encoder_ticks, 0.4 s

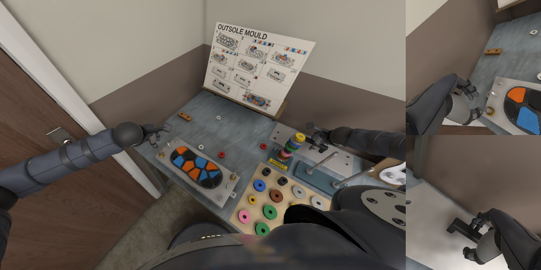R joints 56 95 -97 95 34 -36 93, 378 -657 39, 3 -3 -100, 63 -78 4, 43, tips 15 18 124, 24 75 125, 6 75 125, -10 41 66, -21 39 60. L joints 63 39 -79 117 34 -81 77, 511 91 129, 0 -6 -100, -100 2 0, 22, tips 15 -28 125, 24 -65 126, 7 -66 126, -10 -40 66, -21 -39 60. Torso joints 726. Base. Head -14 52. Camera 123 -19 630, 60 -15 -79, -25 -97 0
2689,3134,948,3126,2434,1641,3107,43,15,18,124,24,75,125,6,75,125,-10,41,66,-21,39,60,2768,2489,1153,3381,2436,1124,2926,22,15,-28,125,24,-65,126,7,-66,126,-10,-40,66,-21,-39,60,726,0,0,2048,1886,2640

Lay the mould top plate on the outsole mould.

2689,3134,947,3125,2434,1641,3108,32,15,24,124,24,70,125,6,69,125,-10,41,66,-21,39,59,2768,2489,1153,3381,2436,1124,2926,22,15,-29,125,24,-65,126,7,-66,126,-10,-40,67,-21,-39,60,726,0,0,2048,1887,2640
